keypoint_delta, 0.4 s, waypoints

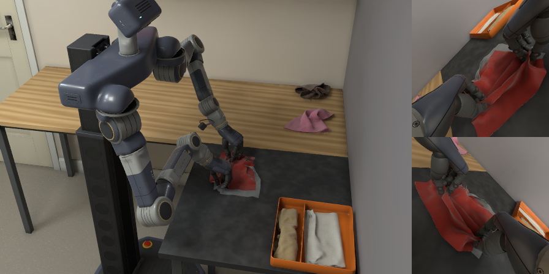R 43 1109 1419, 2 100 4, 99 -3 13, 1, tips 15 36 125, 21 52 126, 3 52 126, -13 47 122, -28 49 109. L 91 1108 1578, 1 100 -4, -86 2 51, 0, tips 15 -37 125, 22 -52 126, 4 -53 126, -13 -47 122, -28 -49 109. Base. Camera 1129, -1 54 84, 100 1 0

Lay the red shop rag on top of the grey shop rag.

R500503499504499501495499500t500515495i499491497m500496498r500500500l500500500 L500503501504500497496500501t500485495i498508497m500504498r500499500l500499500 B500500500
